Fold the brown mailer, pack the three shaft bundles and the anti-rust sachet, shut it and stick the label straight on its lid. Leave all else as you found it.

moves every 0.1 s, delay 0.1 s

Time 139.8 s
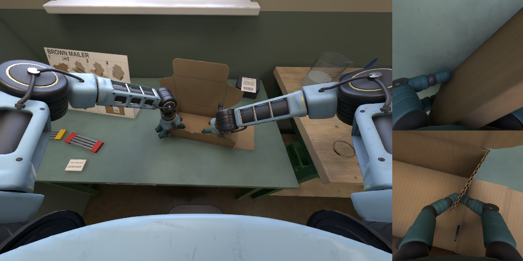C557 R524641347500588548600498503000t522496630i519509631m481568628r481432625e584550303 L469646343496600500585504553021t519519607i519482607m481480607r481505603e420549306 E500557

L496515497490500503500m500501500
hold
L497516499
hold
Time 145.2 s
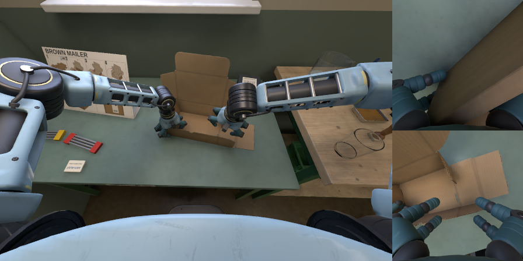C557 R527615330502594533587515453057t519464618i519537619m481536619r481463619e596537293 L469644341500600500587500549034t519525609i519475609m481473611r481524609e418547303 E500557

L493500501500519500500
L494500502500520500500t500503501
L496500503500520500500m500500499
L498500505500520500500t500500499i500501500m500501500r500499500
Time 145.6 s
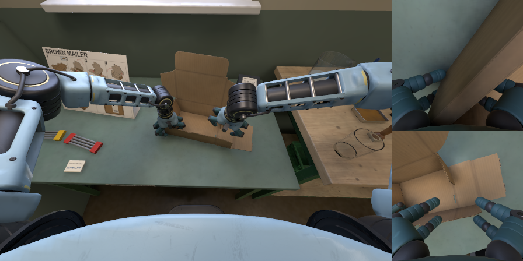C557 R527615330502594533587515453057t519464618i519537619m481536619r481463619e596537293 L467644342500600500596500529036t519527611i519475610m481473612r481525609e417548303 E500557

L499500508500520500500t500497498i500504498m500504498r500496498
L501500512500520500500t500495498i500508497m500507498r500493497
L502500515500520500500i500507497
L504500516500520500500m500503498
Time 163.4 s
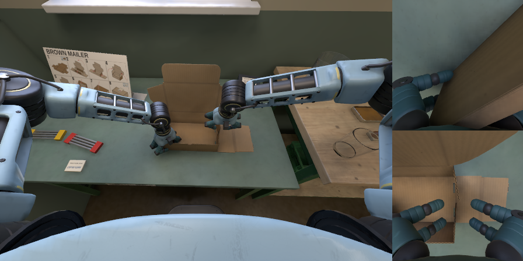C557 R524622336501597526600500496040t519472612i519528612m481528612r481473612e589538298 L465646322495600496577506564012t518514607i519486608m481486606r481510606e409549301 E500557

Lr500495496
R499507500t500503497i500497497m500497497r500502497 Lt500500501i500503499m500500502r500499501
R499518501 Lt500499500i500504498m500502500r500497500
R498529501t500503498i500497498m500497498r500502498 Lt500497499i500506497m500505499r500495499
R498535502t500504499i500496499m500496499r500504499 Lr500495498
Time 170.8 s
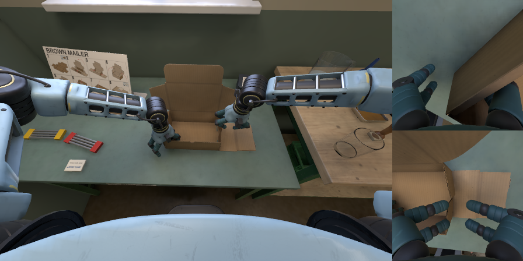C557 R534621335486598516599514497025t519480609i519520609m481520609r481479609e603541288 L465637321497600494577506564084t519551632i519451631m481450631r481553632e406545297 E500557

R527501495496499510500 L513454507500487501500t500500499r500498499
R526504495496499510500 L517463511501481500500t500496499r500495499
R527508497496499510500 L519471516501478500500r500496499
R527513499496499509500 L521480518501477500500
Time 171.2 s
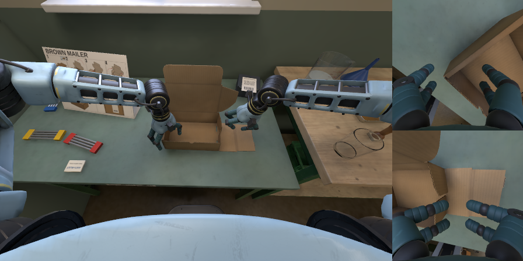C557 R542623335475596512597525497025t519480609i519520609m481520609r481479609e610544281 L470624325497600495564506576084t518551631i519450631m481450631r481551631e407539298 E500557

R527515499496499509500 L521487517502477500500
R526517498496499509500 L521495515502476500500
R526518497496499509500 L519502513503476500500
R525519497496499508500 L519507512503476499500
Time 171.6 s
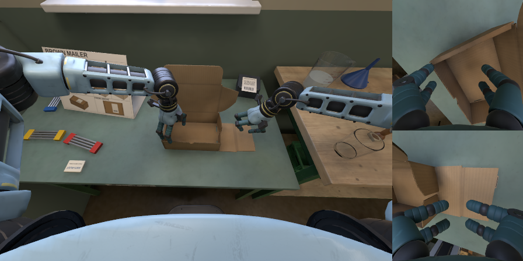C557 R550628334465593507594535497025t519480609i519520609m481520609r481479609e615548274 L477621330498600496542504591084t518550631i519450631m481450631r481550631e413538300 E500557

R525519498497499508500 L519510513503476499500
R525519499497499508500 L519512513502476499500
R523518499497499508500 L518515512502477500500
R517513499 L514527509502482500500
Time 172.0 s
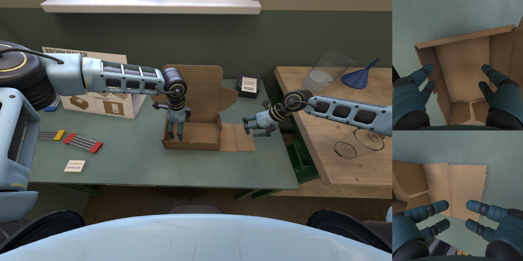C557 R558634334456590503590544497025t519480609i519520609m481520609r481479609e617552271 L483625335499600498516503599084t518550631i519450631m481449631r481550631e420541303 E500557

R509508499 L510538506502488500500
L504544503502494499500e515520505
L501544500e513521504
L499537499501499499500
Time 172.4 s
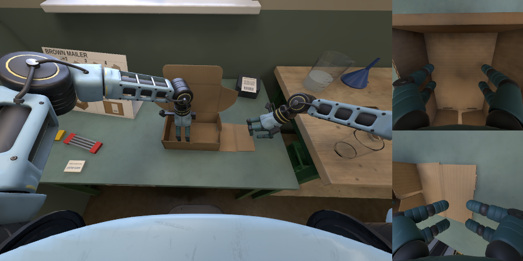C557 R561636333454589502589546496025t519480609i519520609m481520609r481479609e617553270 L485637337500600499505501600084t518550631i519450631m481449631r481550631e425547305 E500557

L499529498
L499518498
L498512498
hold
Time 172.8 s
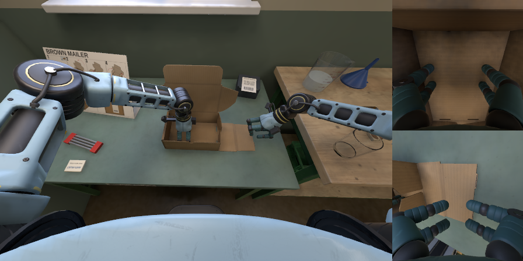C557 R561636334454589502589546497025t519480609i519520609m481520609r481479609e617554272 L486642338500600500505500600084t518551631i519451631m481450631r481551631e427550307 E500557

Lt500499500
hold
hold
R503514502499501500500 Lt500499501i500500501m500501501r500500501
R506526503
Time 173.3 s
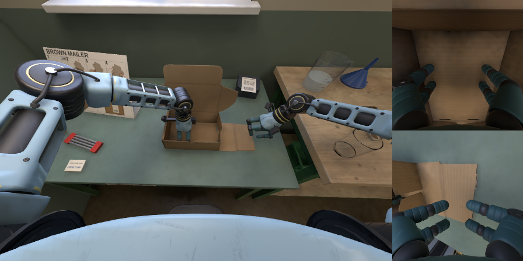C557 R561636334454589502589546496025t519480609i519520609m481520609r481479609e617554272 L486642338500600500505500600084t518550631i519450630m481449631r481550631e427550307 E500557

R506532503
R503527502500501499500e494506509
R500516501
R498508500
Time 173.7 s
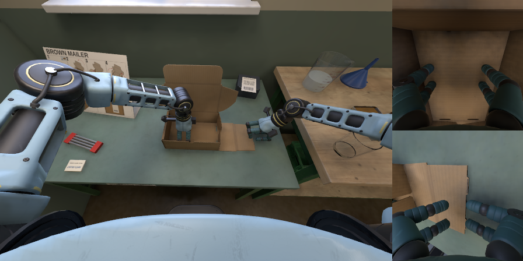C557 R562645335454589502589546495025t519480609i519520609m481520609r481479609e615557275 L486642338500600500505500600084t518550631i519450631m481449631r481550631e427550307 E500557

R495502500 Li500500501m500502501
R492501500500500500500
R489501501i500501501
R489501501m500501501
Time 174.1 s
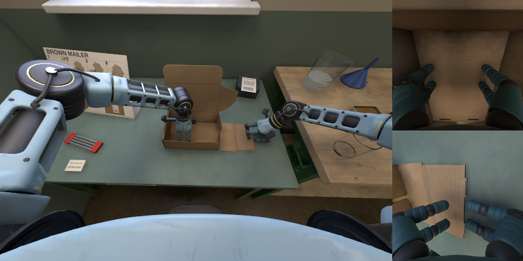C557 R561646335455589502589545495024t519480609i519520608m481520608r481479609e614557276 L486642338500600500505500600084t518550631i519450631m481449631r481550631e427550307 E500557

R491501501 Lt501498501
hold
Ri500501502m500500502
Lt500498500
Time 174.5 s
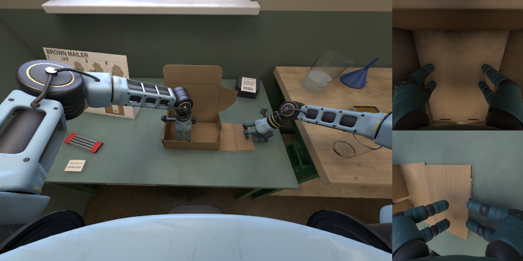C557 R560646335455589502589545495025t519480609i519521608m481521608r481479609e613556277 L485642338500600500505500600084t519550631i519450631m481450631r481550631e426550307 E500557

Ri500500502
Rm500499502 Lm500502500
hold
R494500500m500498502
R493499501i500499502
R493497501
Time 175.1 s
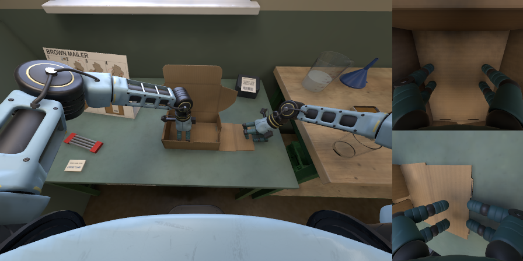C557 R559646335455589502589545495026t519480609i519522609m481522609r481479609e613556277 L485642338500600500505500600084t519550631i519450631m481450631r481550631e426550307 E500557

R493497501i500498501m500497501
Ri500497500m500496500
R493498500i500496499m500494499 Lm500503501
R493497500i500495498m500493498
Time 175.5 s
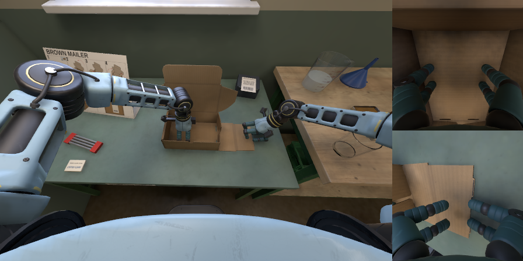C557 R559645335455589502589545495028t519480609i519524611m481524612r481479609e613556277 L485642338500600500505500600084t519550631i519450631m481450631r481550631e426550307 E500557

R493496500m500493497
Ri500493497m500492496
Ri500493496m500491496
R493497501i500492496m500490495
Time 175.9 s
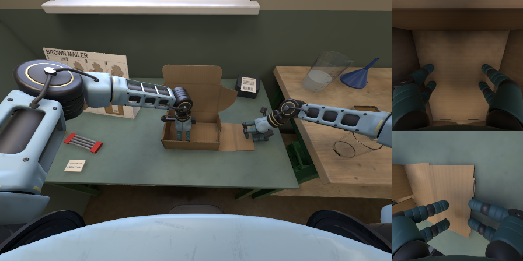C557 R559644335455589502589545495028t519480609i519524611m481524611r481479609e613556276 L485642338500600500505500600084t519550631i519450631m481449631r481550631e426550306 E500557

R492497501i500492496 Lm500503500
R492497501i500492496m500490495
R492497501i500492496
R492497500m500490495 Lt499498501
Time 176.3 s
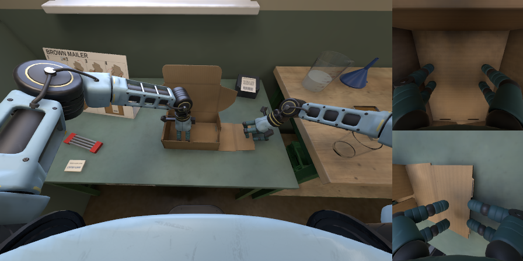C557 R559643335455589502589545495026t519480609i519522609m481522609r481479609e613555276 L485642338500600500505500600084t519550631i519450631m481450631r481550631e426550307 E500557

R492497500i500492497m500490496
Lm500503501
R491498501
R491497501
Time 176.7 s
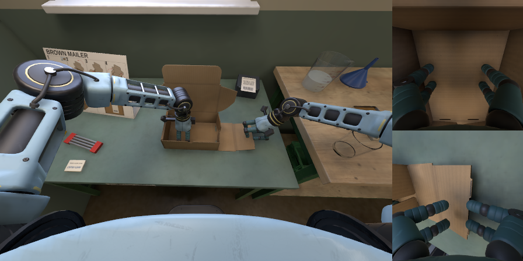C557 R558642335455589502589545495024t519480609i519520608m481521608r481479609e614555276 L485642338499600500505500600084t519550631i519450631m481450631r481550631e426550307 E500557

Lr500499501
Ri500494499m500491498
R491499500 Lt499497500
R490498500
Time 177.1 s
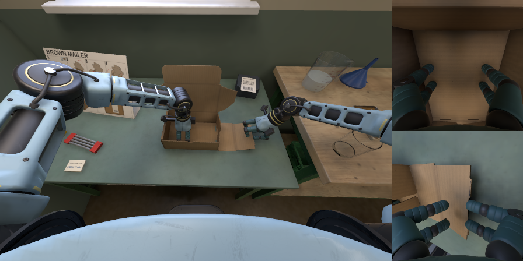C557 R558641335455589502589545495024t519480609i519520608m481520608r481479609e614555276 L485642338500600500505500600084t519550631i519450631m481450631r481550631e426550307 E500557

hold
R490499501i500495500m500492499
R490500501
R490499501 Li500501500
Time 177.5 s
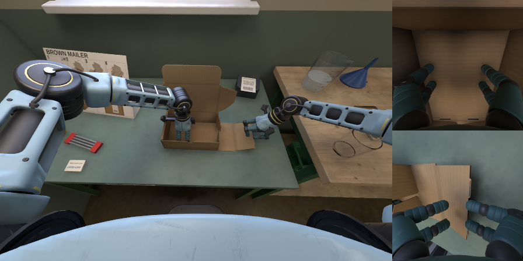C557 R558640335455589502589545495024t519480609i519520608m481520609r481479609e614554276 L485642338500600500505500600084t518549631i519450631m481450631r481550631e425550307 E500557

R490499501 Lt500498500
hold
R490500501
R489499501
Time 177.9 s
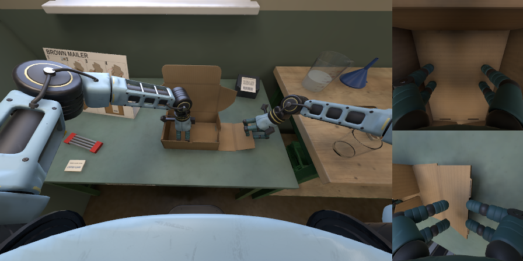C557 R558639336455589502589545495025t519480609i519520609m481521609r481479609e614554276 L485642338500600500505500600084t518550631i519450631m481450631r481550631e425550307 E500557

R489499501 Lt500499501
hold
R488498501
R485493501 Lr500498500
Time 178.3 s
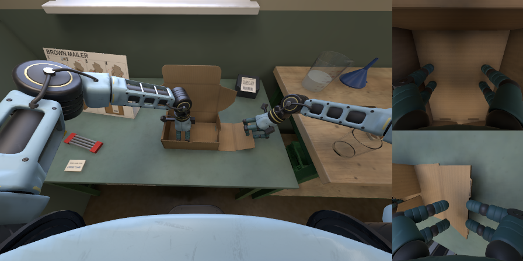C557 R557638336455590502589545495024t519480609i519520609m481521609r481479609e614554276 L485642338500600500505500600084t518550631i519450631m481450631r481551631e425550307 E500557

R480487501i500495500
R474483501
R475486501
R480493501i500499502
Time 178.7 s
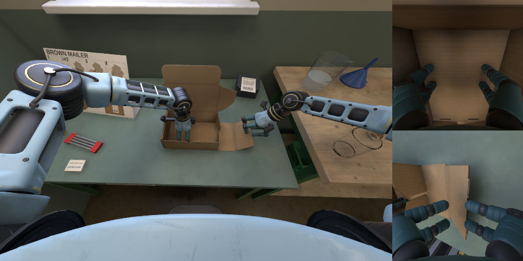C557 R554633336455589502589545495020t519480609i519516607m481516606r481479609e614552276 L485642338500600500505500600084t519550631i519450631m481450631r481551631e426550307 E500557

Ri500502503m500498502
Ri500506505m500502504
Ri500508506m500504505 Lr500497501
Ri500510507m500505506 Lm500502501
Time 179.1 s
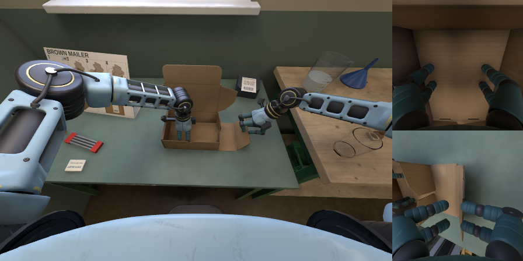C557 R551631336455589502589545495017t519480609i519513605m481513605r481479609e614551277 L485642338500600500505500600084t519550631i519450631m481450631r481551631e427550307 E500557

Ri500511507m500506506
Ri500511507m500507506
Ri500511507m500507506 Lr500497500
Ri500511507m500506506 Li500500501
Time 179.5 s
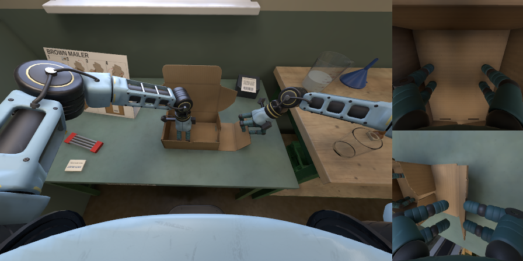C557 R552631336455589502589545495022t519480609i519518607m481518607r481479609e614551277 L485642338500600500505500600084t519550631i519450631m481450631r481551631e426550307 E500557

Rm500505506
Ri500508506
Lr500497501
R492505501i500504504m500499503
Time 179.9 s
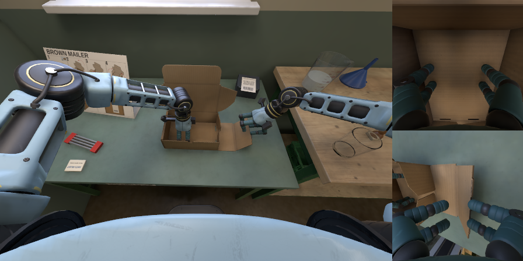C557 R552630336456590502589544495029t519480609i519524611m481525611r481479609e614551277 L485642338499600500505500600084t519550631i519450631m481450631r481550631e426550307 E500557

R482501501i500502503m500497502
R470496502i500500502m500495501
R459495502i500499502m500494501
R454500503i500500502e485498522 Lt500498500
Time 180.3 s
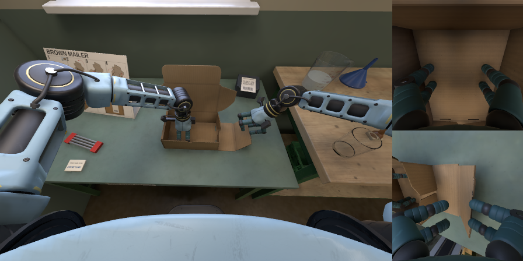C557 R546628337456590502590544495025t519480609i519521609m481521609r481479609e612550279 L485642338500600500505500600084t519550631i519450631m481451631r481551631e426550307 E500557

R458511503500500500500i500503504m500498503e481499523 Lm500501500r500496500
R467519502500500498500
R484522498499500494500i500508505m500504504
R499521493499500491500i500511506m500507505 Lm500501501r500496501
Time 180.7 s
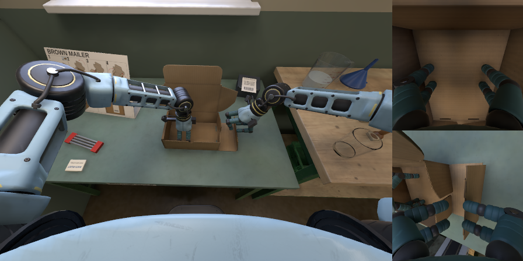C557 R536630337458591502591542495021t519480609i519517608m481515608r481479609e607550286 L486643338500600500505500600084t519550631i519450631m481450631r481550631e428550307 E500557

R510512487499500490500i500503500m500506503
R516505482500500489500i500498498m500504501 Li500501500
R514502485i500497497m500503500
R509501491500500495500 Lt500499501i500502500
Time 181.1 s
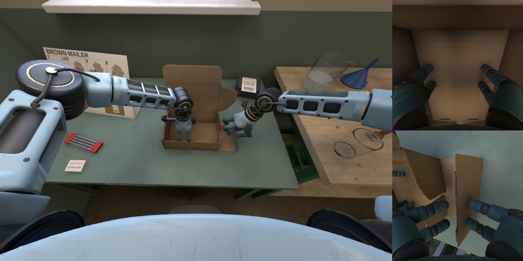C557 R539634332468595501595532495026t519480609i519522611m481522612r481479609e608548285 L486642338500600500505500600084t519549631i519449631m481449631r481549631e427550306 E500557

Rm500500499 Lr500498501
Rm500499498 Lt500499501
Rm500498498
Ri500499500 Lt500500501
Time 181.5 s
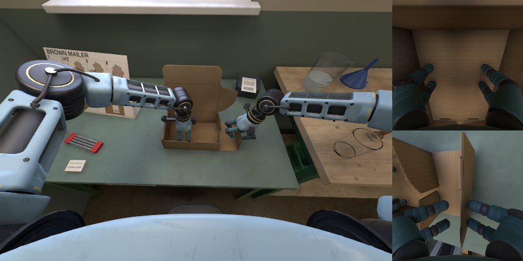C557 R541634331470596501595530495025t519480609i519521609m481522610r481479609e608548285 L486642338500600500505500600084t519549631i519449631m481450631r481550631e427550306 E500557

hold
Rt500505500m500494499r500505500 Lm500502501
R500500501500500499500i500501500 Li500502501
R502500501500500498500t500505500i500501500m500500499r500505500 Lm500502500
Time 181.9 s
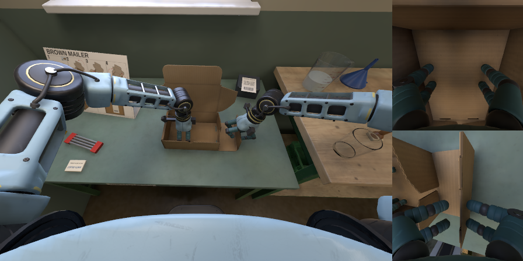C557 R541634331471596501595530495022t519482609i519520609m481519610r481481609e608548285 L486642338500600500505500600084t519550631i519449631m481450631r481550631e427550307 E500557

R503500500501500497500t500505500r500505500
R503500500501500497500t500505500m500502500r500505500 Lt499500500
R503500500501500497500t500505500r500505500
R503500501501500497500t500505500r500505500 Li500503500
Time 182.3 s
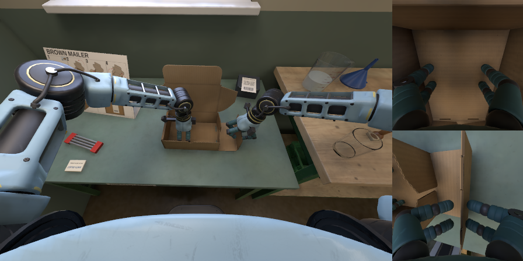C557 R542634331473596502596527495017t519488609i519521609m481521609r481487609e608547285 L486642338500600500505500600084t519550631i519450631m481450631r481550631e427550307 E500557

R504500501501500496500t500505500r500505500
R504500500501501496500t500505500r500505500
R504500500501501496500r500505500 Lm500503501r500498501
R503500500501500497500t500500499i500497499m500497498r500501499
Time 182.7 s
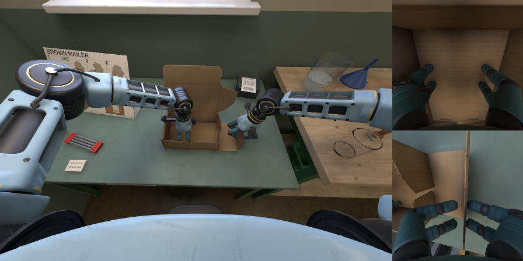C557 R543634331477597503597523495011t519495609i519521609m481521610r481493609e608546285 L486643338500600501505499600084t519550631i519450631m481450631r481550631e427550307 E500557

R502500501t500501498i500494497m500493497r500503497 Li500503501
R501500501t500503496i500491494m500490494r500505494
R500500501500500499500t500504497i500491495m500491495r500506495
Rt500504498i500493497m500493496r500506496 Lr500498500
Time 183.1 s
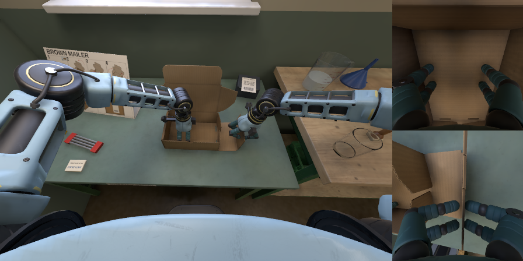C557 R544634331479598504598521496002t519497606i519515605m481514606r481497605e608546285 L486643338500600501505499600084t519550631i519450631m481450631r481550631e427550307 E500557

Rt500503499r500505498
Rt500503499i500496499m500495498
Li500503501
hold
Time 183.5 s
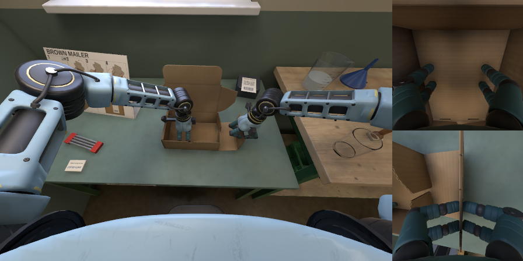C557 R544634331479598504598521495000t519498606i519513606m481513606r481499606e608546285 L486643338500600500505500600084t519550631i519450631m481450631r481550631e427550307 E500557

R498493500500500501500m500494497 Lt500500501m500502502
R493479501500500502500 Lr500498501
R486466501500500503500
R477460502500500503500e497483501 Li500503501
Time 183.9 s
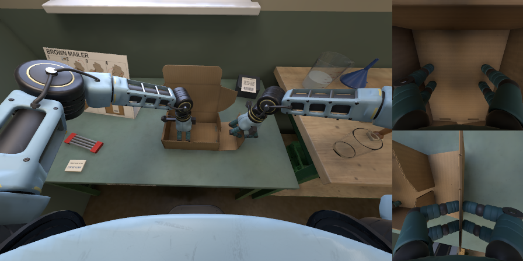C557 R542629331478597505597522495000t519498607i519513606m481513607r481498606e608544284 L486642338500600500505500600083t519550631i519450631m481450632r481550631e427550307 E500557

R469461502
R462466503499500500500 Lt499501500m500502501
R456474503499500498500 Li500502501
R452481503499500495500 Lm500502500
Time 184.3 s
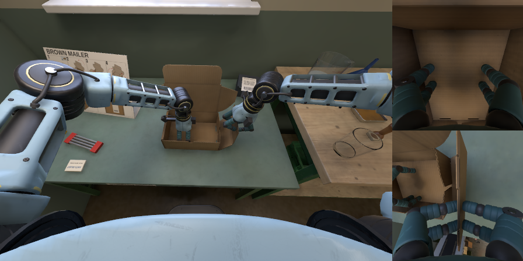C557 R532617331477597504597523495000t519498607i519513606m481513607r481498606e603539288 L486642338500600500505500600083t519550631i519451632m481450632r481550631e427550307 E500557

R457488503500500494500t500503497
R471493502r500505495
Li500501500r500498500
hold
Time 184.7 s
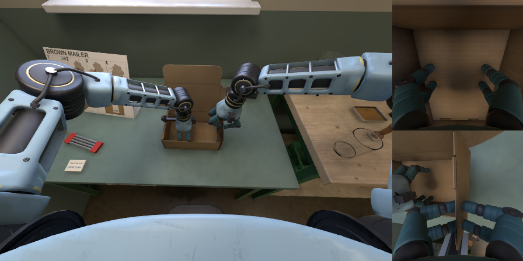C557 R521615332483598504598518495000t519498607i519513606m481513607r481498607e594536295 L486642338500600500505500600083t519550631i519451631m481450631r481550631e427550306 E500557

R499497501
hold
hold
hold
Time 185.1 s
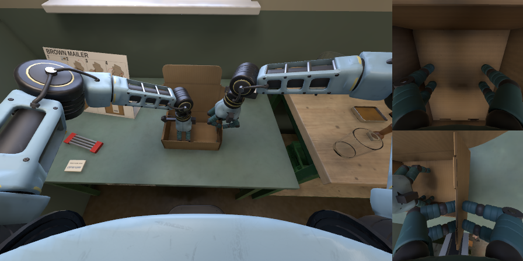C557 R521615332482598504598518496000t519498607i519513606m481513607r481498607e594536295 L486642338500600500505500600083t518550631i519451631m481450631r481550631e427550306 E500557

R499499500i500497498m500495497r500504496
Rt500501499i500499499m500498499r500502498
Rt500499500i500501500m500501500r500499500
Rt500497500i500503500m500503500r500497500 Li500500501
Rt500495500i500505500m500505500r500495500
Rt500480500i500513505m500513504r500479500 Lr500498501
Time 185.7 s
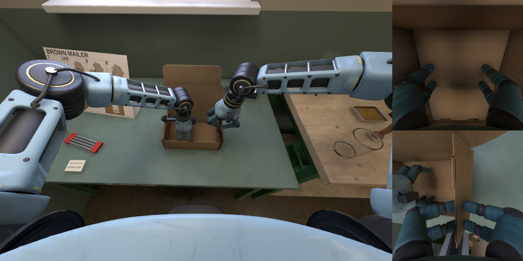C557 R521615332482598504598518496004t519495608i519516607m481516608r481496608e594536295 L486642338500600500505500600083t518550631i519451631m481450631r481550631e427550306 E500557

R500501501t500475507i500525519m500530519r500472507
Rt500479507i500517512m500531519r500478507
Ri500510505m500526514 Lm500501500
Rm500503501 Li500499500
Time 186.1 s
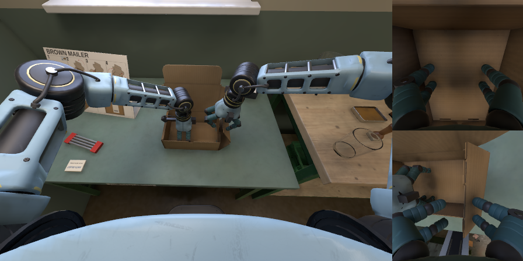C557 R521615332482598504598518495049t519470615i519536621m481545626r481471614e594536295 L486642338500600500505500600083t518550631i519451631m481450631r481550631e427550307 E500557

Ri500501498m500489492r500498501
Rm500482488 Lt500500499
R501499501
R512489501500499506500i500498498m500492493
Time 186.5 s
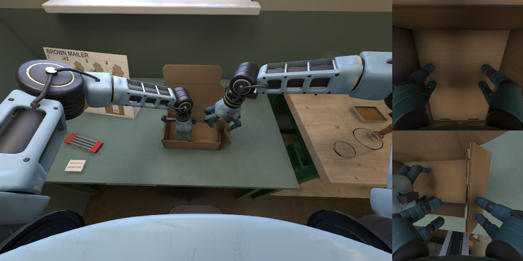C557 R521615332482598504598518495052t519468615i519537619m481536619r481469615e594536295 L486642338500600500505500600084t518550631i519450631m481450631r481550631e427550306 E500557

R525478501500499514500i500495497m500495496 Lt500500501
R539479501501499521500m500498498 Lt500500501
R548488500501499524500m500501500 Lm500502501
R551499499501499524500m500501501
